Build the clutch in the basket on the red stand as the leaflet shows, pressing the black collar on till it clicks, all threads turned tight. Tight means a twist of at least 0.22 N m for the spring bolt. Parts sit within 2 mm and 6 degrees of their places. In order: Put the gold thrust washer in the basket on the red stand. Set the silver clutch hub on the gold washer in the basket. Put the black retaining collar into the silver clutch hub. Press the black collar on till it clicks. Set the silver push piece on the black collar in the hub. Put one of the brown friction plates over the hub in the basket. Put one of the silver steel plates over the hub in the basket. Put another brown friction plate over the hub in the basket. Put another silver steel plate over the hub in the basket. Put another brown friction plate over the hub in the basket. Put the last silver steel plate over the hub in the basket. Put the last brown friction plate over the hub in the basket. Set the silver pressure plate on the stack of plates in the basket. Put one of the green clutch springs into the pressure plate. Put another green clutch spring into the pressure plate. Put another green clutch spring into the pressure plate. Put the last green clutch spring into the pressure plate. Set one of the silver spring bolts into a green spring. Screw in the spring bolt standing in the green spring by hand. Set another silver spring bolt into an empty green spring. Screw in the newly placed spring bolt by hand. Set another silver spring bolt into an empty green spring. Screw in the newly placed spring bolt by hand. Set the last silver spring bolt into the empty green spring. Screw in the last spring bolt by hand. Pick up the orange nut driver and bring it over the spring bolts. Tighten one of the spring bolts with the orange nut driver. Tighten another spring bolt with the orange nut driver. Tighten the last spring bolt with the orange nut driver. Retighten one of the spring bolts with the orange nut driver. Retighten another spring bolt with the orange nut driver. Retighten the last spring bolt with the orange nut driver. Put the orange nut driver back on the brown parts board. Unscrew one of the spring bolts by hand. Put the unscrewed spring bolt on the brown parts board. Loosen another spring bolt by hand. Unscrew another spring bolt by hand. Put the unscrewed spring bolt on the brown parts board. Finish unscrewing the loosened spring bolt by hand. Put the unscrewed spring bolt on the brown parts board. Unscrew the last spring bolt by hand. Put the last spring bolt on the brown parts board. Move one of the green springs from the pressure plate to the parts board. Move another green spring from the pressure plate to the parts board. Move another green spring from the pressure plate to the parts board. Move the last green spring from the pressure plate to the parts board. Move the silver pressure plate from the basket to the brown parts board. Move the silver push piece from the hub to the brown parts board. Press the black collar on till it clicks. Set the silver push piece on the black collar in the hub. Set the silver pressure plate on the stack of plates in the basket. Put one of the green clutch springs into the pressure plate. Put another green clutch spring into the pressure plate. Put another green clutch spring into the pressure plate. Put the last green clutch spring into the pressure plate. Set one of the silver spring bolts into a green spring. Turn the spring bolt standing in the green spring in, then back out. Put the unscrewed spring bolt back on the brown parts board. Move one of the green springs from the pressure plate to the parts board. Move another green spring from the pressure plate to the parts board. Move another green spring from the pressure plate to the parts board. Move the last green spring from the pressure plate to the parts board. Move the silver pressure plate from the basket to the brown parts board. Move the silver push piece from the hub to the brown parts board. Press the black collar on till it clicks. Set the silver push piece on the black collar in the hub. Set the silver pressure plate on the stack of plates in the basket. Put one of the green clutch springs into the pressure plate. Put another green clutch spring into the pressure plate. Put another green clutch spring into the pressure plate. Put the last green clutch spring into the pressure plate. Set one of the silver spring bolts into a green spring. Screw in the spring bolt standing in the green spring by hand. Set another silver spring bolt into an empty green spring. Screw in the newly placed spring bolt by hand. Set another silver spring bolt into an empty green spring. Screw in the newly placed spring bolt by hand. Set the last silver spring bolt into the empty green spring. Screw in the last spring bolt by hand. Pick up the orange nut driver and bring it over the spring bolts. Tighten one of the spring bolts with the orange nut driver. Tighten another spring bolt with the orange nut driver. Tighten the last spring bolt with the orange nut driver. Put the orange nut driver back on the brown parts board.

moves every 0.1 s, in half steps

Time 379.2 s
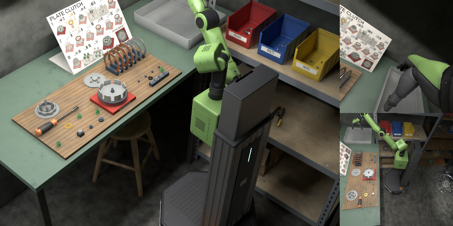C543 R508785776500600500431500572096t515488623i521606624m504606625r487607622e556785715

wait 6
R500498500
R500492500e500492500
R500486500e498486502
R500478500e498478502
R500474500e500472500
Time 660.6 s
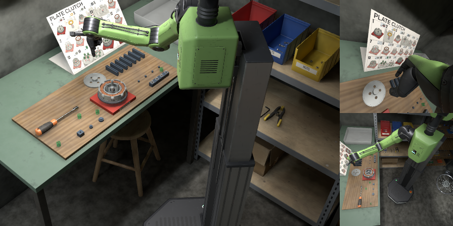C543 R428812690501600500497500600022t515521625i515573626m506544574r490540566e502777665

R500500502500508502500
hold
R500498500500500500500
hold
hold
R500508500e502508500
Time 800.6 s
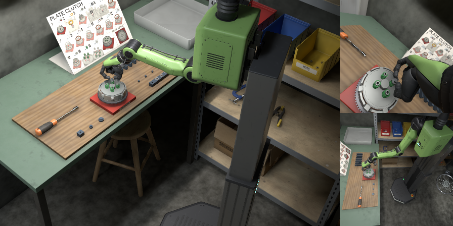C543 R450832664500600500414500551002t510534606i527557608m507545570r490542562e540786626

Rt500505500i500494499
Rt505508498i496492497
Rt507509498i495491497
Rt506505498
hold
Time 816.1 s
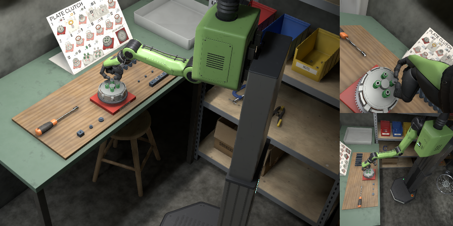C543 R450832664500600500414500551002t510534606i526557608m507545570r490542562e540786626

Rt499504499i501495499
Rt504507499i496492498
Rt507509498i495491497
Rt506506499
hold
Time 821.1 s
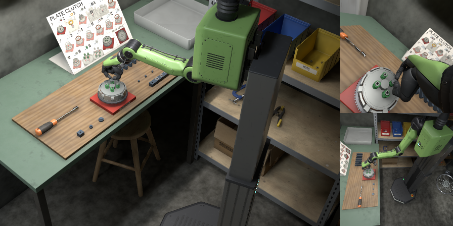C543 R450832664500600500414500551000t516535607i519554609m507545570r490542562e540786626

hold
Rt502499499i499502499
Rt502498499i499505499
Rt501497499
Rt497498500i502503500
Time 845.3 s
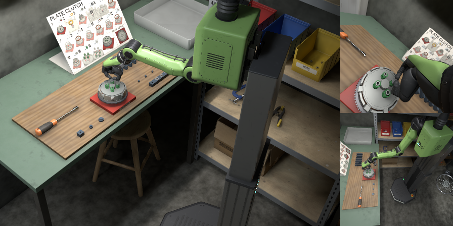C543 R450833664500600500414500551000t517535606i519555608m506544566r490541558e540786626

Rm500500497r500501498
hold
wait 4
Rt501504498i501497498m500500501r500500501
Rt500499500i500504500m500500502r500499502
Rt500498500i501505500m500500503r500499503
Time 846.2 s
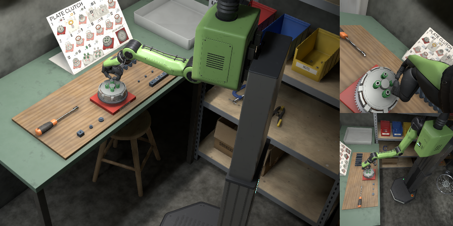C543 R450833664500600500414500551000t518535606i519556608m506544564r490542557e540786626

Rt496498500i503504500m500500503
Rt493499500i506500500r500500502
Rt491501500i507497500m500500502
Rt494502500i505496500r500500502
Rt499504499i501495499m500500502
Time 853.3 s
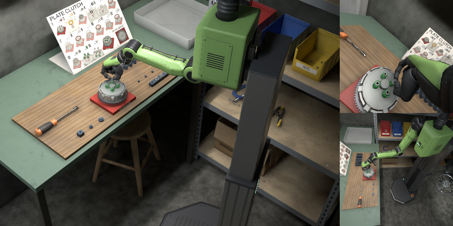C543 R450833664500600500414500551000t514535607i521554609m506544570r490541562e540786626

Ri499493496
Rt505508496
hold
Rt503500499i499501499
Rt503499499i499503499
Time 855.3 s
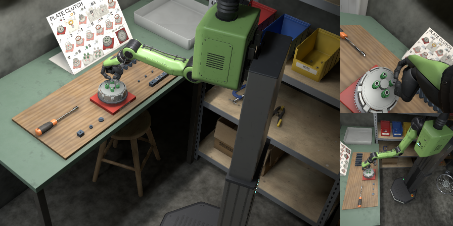C543 R450833665500600500414500551000t512537606i523554609m506544570r490541562e540786626

Rt508506497
Ri498493496
Rt507506497
Rt505497500i499503500
Rt504496500i499506500
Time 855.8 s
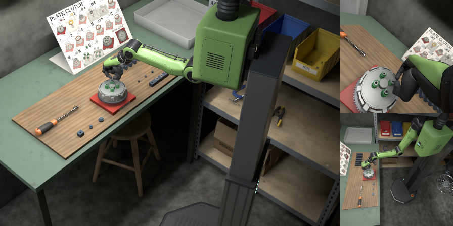C543 R450833665500600500414500551000t516535606i519555608m506544570r490541562e540786626

Rt503496500
Rt498498500i503503500
Rt493500500i507499500
Rt491501500i509497500
Rt492502500i505496500
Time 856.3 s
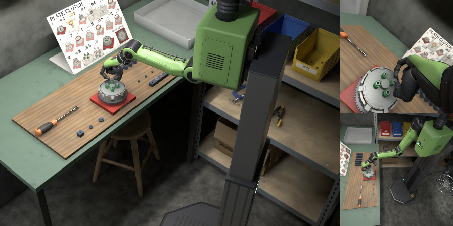C543 R450833664500600500414500551002t510534606i526557608m506544570r490541562e540786626

Rt498504500i501495499
Rt503507499i496492498
Rt507509498i495491497
Rt507506498
hold
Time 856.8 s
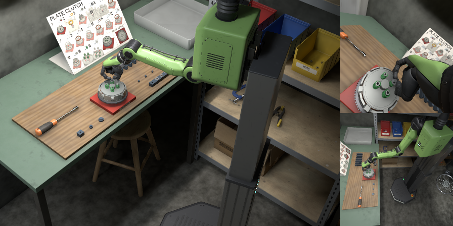C543 R450832664500600500414500551000t511537607i526552609m506544570r490541562e540786626

hold
Rt506506496i495494495
Rt506506496
Rt507507496
Ri498493496
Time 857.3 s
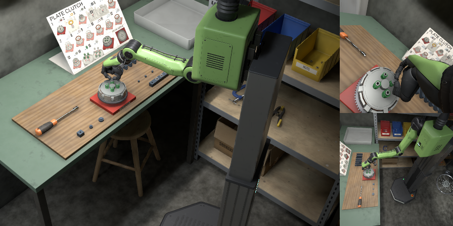C543 R450833664500600500414500551000t515535607i521554609m506544570r490541562e540786626

Rt505508496
Ri500493496
R500502500t502500499i500501499
Rt502498499i500504499
Ri500505499
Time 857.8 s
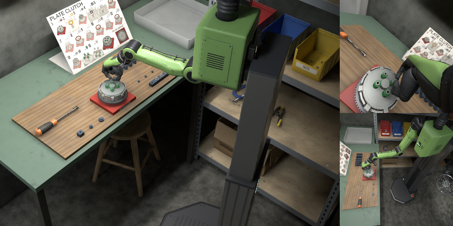C543 R450833664500600500414500551001t518534606i519556608m506544570r490541562e540786626

Rt498498499i501504500
Rt494499500i505501500
Rt491501500i508498500
Rt491502500i507497500
Rt496503500i503495500
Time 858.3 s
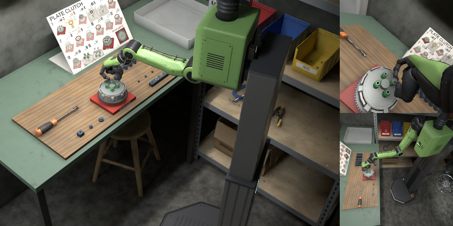C543 R450833664500600500414500551001t509534606i527557608m506544570r490541562e540786626

Rt502506499i498493498
Rt506508498i495491497
Rt507506498i495493497
hold
hold
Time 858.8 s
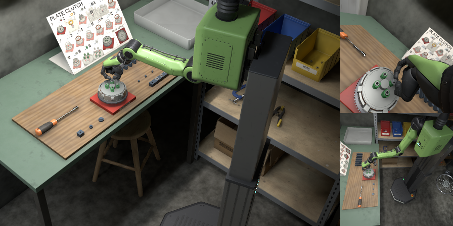C543 R450833665500600500414500551000t511537607i523554609m506544570r490541562e540786626

Rt506506497
Rt507506497
Ri498493496
Rt507506496
Rt507506496i497493495
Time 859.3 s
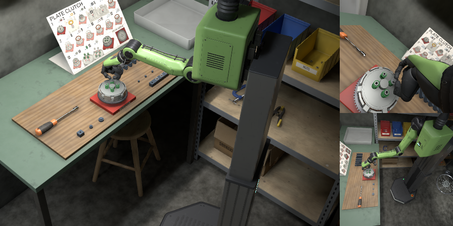C543 R450833665500600500414500551000t513537606i521554609m506544570r490541562e540786626

Rt507506496
Rt504498500i498501499
Rt504497500i499504500
Rt504496500i499506500
Rt501498500i500505500
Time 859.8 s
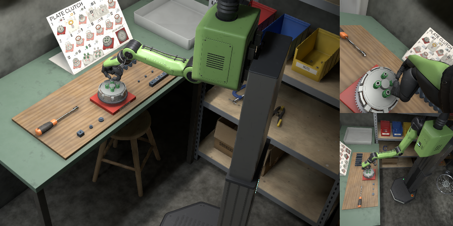C543 R450833664500600500414500551003t518533606i518558608m506544570r490541562e540786626

Rt497499500i504502500
Rt492500500i507499500
Rt491502500i508497500
Ri505496500
Rt499505500i500494499
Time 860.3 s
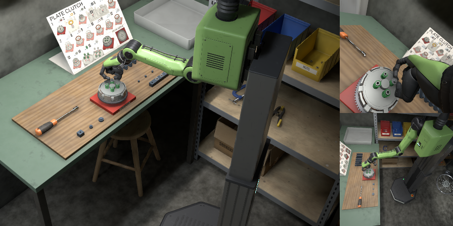C543 R450833664500600500414500551000t509534606i527556608m506544570r490541562e540786626

Rt504508499i496492498
Rt506509498i494491497
Rt506505498i496493497
Rt507505497i497493496
Ri498493496
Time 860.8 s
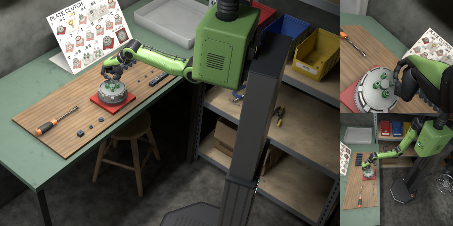C543 R450833664500600500414500551000t512536607i524553609m506544570r490541562e540786626

Rt506506496i497494495
Rt506507496
hold
Rt505507496i498493496
Rt505508496
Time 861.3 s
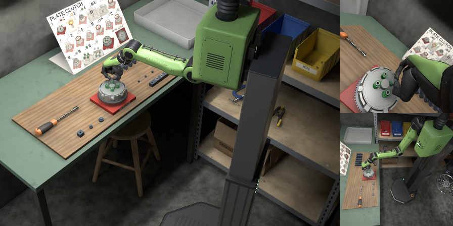C543 R450833664500600500414500551000t516535607i520554609m506544570r490541562e540786626

hold
Rt502499499i499501499
Rt502498499i500504500
Ri499505500
Rt497498500i502504500
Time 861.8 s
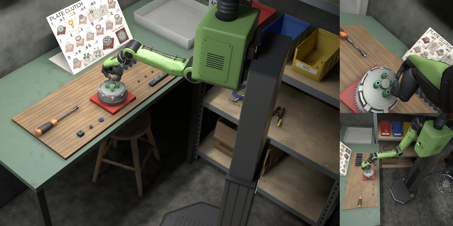C543 R450833664500600500414500551003t519533606i518558609m506544570r490541562e540786626

R500500500t493500500i506500500
Rt490501500i508497500
Rt492502500i507497500
Rt497503500i502495499
Rt503506499i497493498
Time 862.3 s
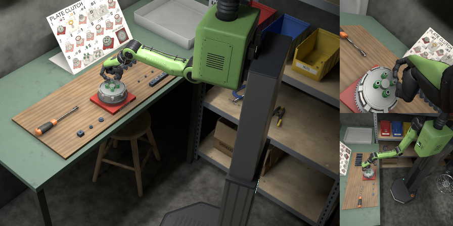C543 R450833664500600500414500551000t509535606i527554608m506544570r490541562e540786626

Rt506509497i494491496
Rt507506498
hold
Ri498493496
Rt506506497
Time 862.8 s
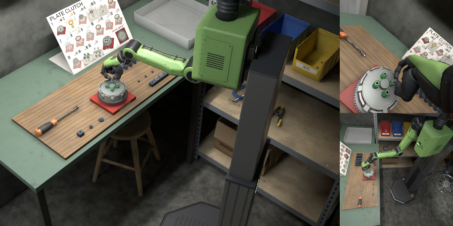C543 R450833665500600500414500551000t511537607i523554609m506544570r490541562e540786626

Rt507506497
Rt507506496i498493496
Rt507506496
Rt507506496i498493496
hold
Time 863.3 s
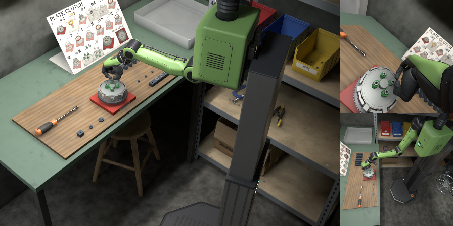C543 R450833665500600500414500551000t514537606i520554609m506544570r490541562e540786626

Rt504498500i498501500
Rt505497500i499504500
Rt504496500i499506500
Rt501498500i501505500
Rt495499500i504502500
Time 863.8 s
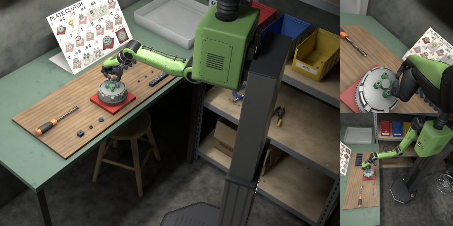C543 R450833664500600500414500551004t518533606i519559609m506544570r490541562e540786626

Rt491501500i507498500
Rt491502500i508496500
Rt495503500i504496499
Rt500505499i499494498
Rt505508498i495492497
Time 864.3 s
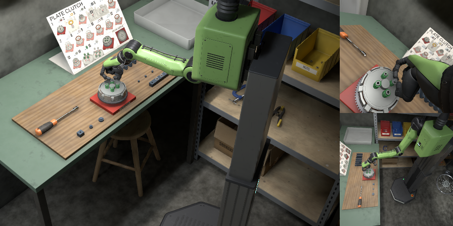C543 R450833664500600500414500551000t509537606i526553607m506544570r490541562e540786626

Rt506508498i495491497
Rt506505498i496493497
Rt507506497
hold
Rt506507496i497494495
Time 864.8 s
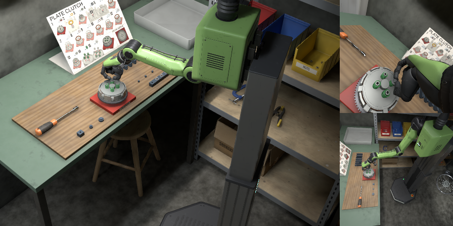C543 R450833664500600500414500551000t513536607i523554609m506544570r490541562e540786626

Rt506507496
hold
Rt506507496i499493496
Rt506508496
hold
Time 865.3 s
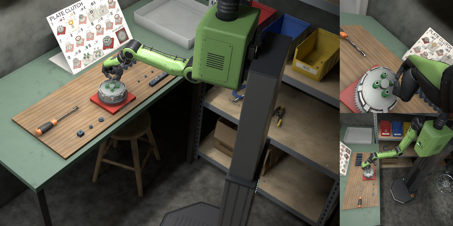C543 R450833664500600500414500551000t515535607i519555609m506544570r490541562e540786626

Rt504499499i500502500
Rt504497499i500505500
Rt502497499
Rt497498500i503503500
R500498502t492500500i506499500
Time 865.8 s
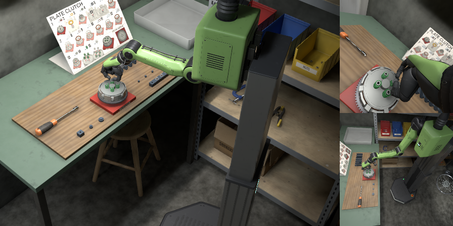C543 R450833664500600500414500551004t517533606i520559609m506544570r490541562e540786626

Rt490502500i508497499
Ri506496500
Rt498504500i501495499
Rt504507499i497492498
Rt506509497i494491496
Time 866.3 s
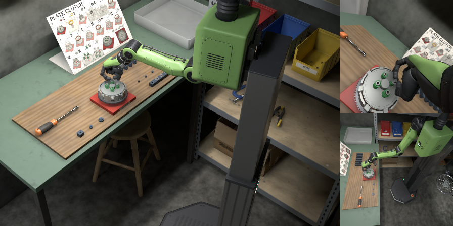C543 R450833664500600500414500551000t510537606i526552608m506544570r490541562e540786626

Rt507506498
hold
Ri498495497
Rt506504498
Rt506504497
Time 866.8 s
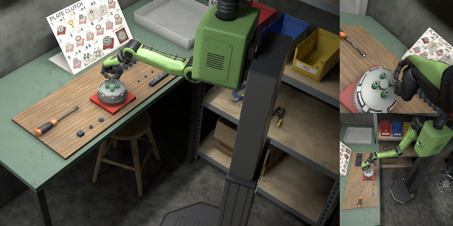C543 R450833665500600500414500551000t512539606i522553608m506544570r490541562e540786626

Rt507504497i498495496
hold
Rt507504497
Rt507504497
Rt505496501i499502501
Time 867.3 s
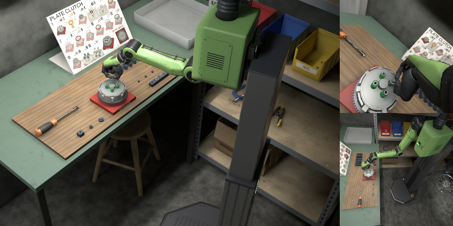C543 R450833665500600500414500551000t514539605i520553608m506544570r490541562e540786627

Rt504495501i498506501
Rt504494501i498507501
Rt502496500i501505500
Rt496499500i505501500
Rt491501501i508498500
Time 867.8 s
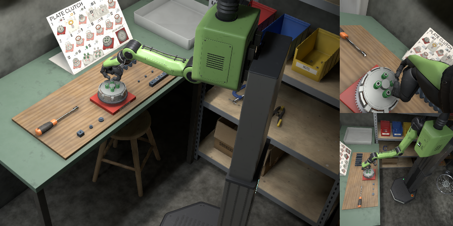C543 R450833664500600500414500551003t515533606i522559608m506544570r490541562e540786626

Rt491502501i507496500
Rt496503500i503495499
Rt502506498i498493498
Rt506508498i495491497
Rt507506498
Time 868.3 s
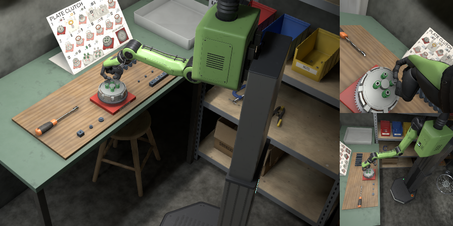C543 R450833664500600500414500551000t510538606i525552608m506544570r490541562e540786626

Ri496494497
hold
Rt506505498
Rt507505497i497494496
hold
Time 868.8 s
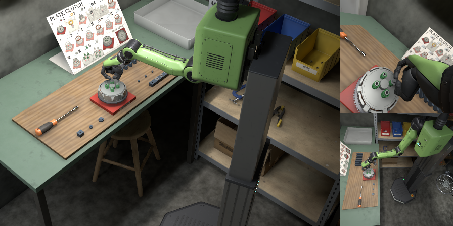C543 R450833665500600500414500551000t512538606i522553609m506544570r490541562e540786626

Rt508505497i497494496
hold
Rt508506497
Rt504497501i499502500
Rt504495500i499505500
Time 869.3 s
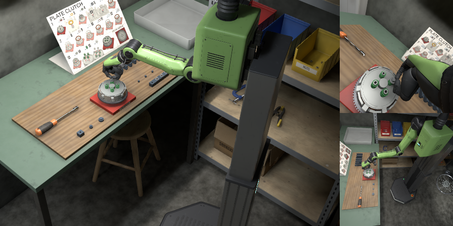C543 R450833665500600500414500551000t515538605i519553608m506544570r490541562e540786627

Rt504494501i499507501
Rt502495500i500505500
Rt497498500i504502500
Rt492500500i507499500
Rt491502501i508497500
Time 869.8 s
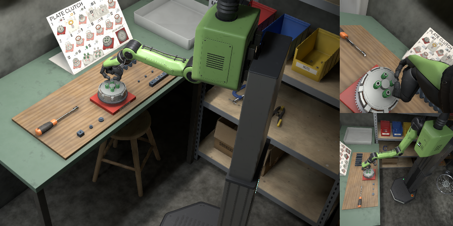C543 R450833664500600500414500551003t513533606i524558609m506544570r490541562e540786626

Ri505496500
Rt499505500i500494499
Rt504508498i496492497
Rt507509497i495491496
Rt507505498i496494497
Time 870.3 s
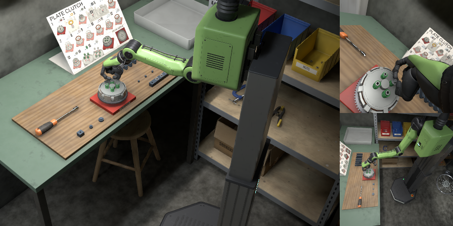C543 R450833664500600500414500551000t510538606i526552608m506544570r490541562e540786626

hold
hold
Rt506505497i496494496
Rt507505497
hold
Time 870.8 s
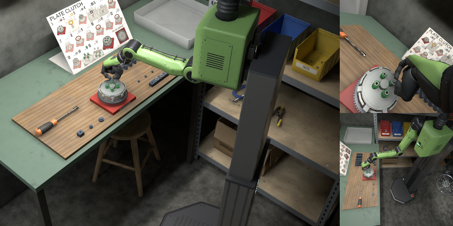C543 R450833665500600500414500551000t512538607i521553609m506544570r490541562e540786626

Rt508505497i498494496
hold
hold
Rt504496501i500503501
Rt504494501i499507501
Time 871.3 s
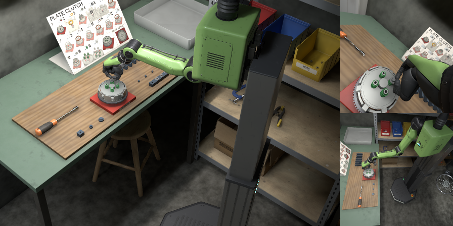C543 R450833665500600500414500551000t515538605i519553608m506544570r490541562e540786627

Rt503493501
Rt501496500i502504500
Rt494499500i506500500
Rt491501500i508498500
Rt491502501i506497500
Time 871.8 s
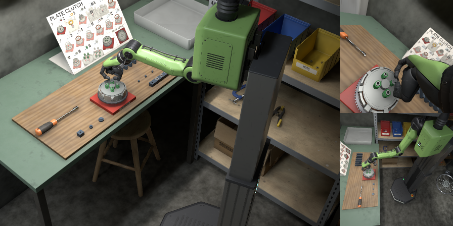C543 R450833664500600500414500551002t511533606i525558609m506544570r490541562e540786626

R500500500t497504500i502495499
Rt503507499i498493498
Rt506509497i495491496
Rt507506498
hold
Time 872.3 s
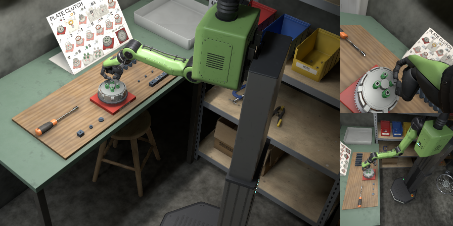C543 R450833665500600500414500551000t511538606i525553608m506544570r490541562e540786626

hold
Rt506505497
Rt507505497i496494496
hold
Rt508505497
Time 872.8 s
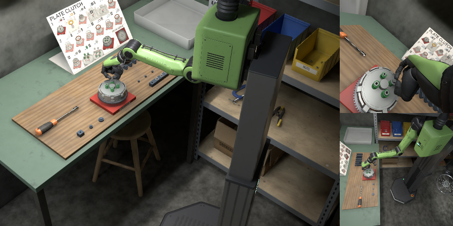C543 R450833665500600500414500551000t512538606i521553609m506544570r490541562e540786626

Ri499494496
Rt507505497i500495497
Rt505496500i499502500
Rt505495500i499505500
Rt505494501i499507501
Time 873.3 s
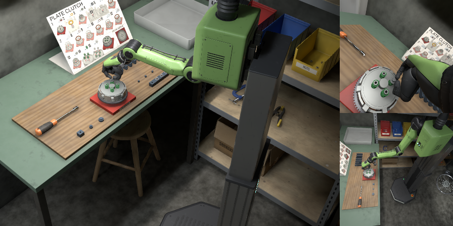C543 R450833665500600500414500551000t515535605i519556608m506544570r490541562e540786626

Rt502496501i500505501
Rt496499500i504502500
Rt491501500i507498500
Rt491502500i508496500
Rt495503500i504496500
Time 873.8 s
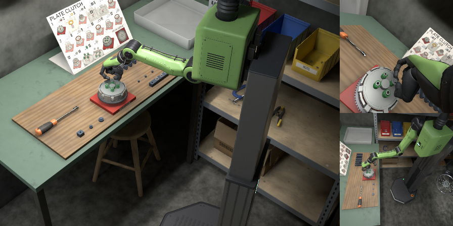C543 R450833664500600500414500551001t509534606i527557609m506544570r490541562e540786626

Rt500505499i499494498
Rt505508498i495492497
Rt506508498i495491497
Rt507505498i497494497
hold
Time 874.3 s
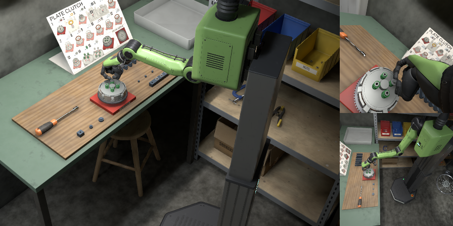C543 R450833665500600500414500551000t511539606i524552608m506544570r490541562e540786626

Ri497495496
Rt506504498
Rt507504497
Ri498495496
Rt507505497
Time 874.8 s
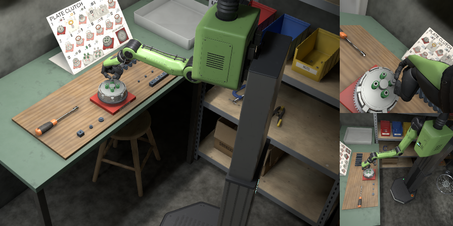C543 R450833665500600500414500551000t513538606i521553608m506544570r490541562e540786626

hold
Rt507505497
Rt505496501i498504501
Rt505495501i498506501
Rt504494501
R500498494t500496501i502503500
